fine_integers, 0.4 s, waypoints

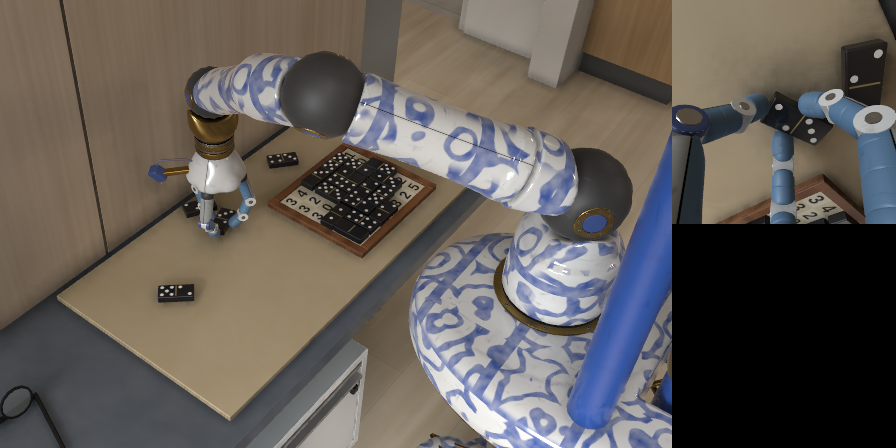R 591 82 31, 0 0 -100, 35 -94 0, 27, tips 0 -21 146, 19 10 146, -19 10 146. Base. Camera -147 835 995, 41 -61 -68, -80 -60 5
59113,8173,3074,30898,5551,-64,2688,0,-2117,14592,1915,1011,14644,-1901,1001,14649,0,0,0

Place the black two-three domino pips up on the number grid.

56866,5155,7020,29684,10511,-493,1186,0,-1727,14426,1288,706,14363,-1186,695,14382,0,4,1
